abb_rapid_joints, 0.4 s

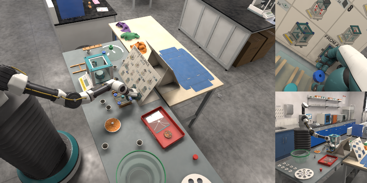R joints 23 42 50 23 -47 26, 453 -668 49, 0 0 -100, 71 -70 0, 32, tips 15 23 124, 24 70 125, 6 69 125, -10 40 66, -21 39 59. Torso joints 443. Base. Camera -341 -912 1123, 63 16 -76, 31 -95 6
MoveAbsJ [22.9,41.7,49.5,22.8,-47.0,26.0], vmax, fine, tool0;
g_MoveTo 31.7;
Set_thumb [14.8,22.9,124.3];
Set_index [24.1,69.7,125.4];
Set_middle [6.5,69.4,125.2];
Set_ring [-9.7,40.5,65.9];
Set_little [-21.0,39.4,59.4];
Set_torso [442.8];
Set_base [0.0,0.0,0.0];

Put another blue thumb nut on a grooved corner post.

MoveAbsJ [23.0,41.6,49.3,22.7,-46.7,26.0], vmax, fine, tool0;
g_MoveTo 18.5;
Set_thumb [14.8,29.6,124.4];
Set_index [24.1,62.2,125.4];
Set_middle [6.4,61.9,125.2];
Set_ring [-9.8,40.2,65.2];
Set_little [-20.7,39.4,59.4];
Set_base [0.0,-0.1,0.0];
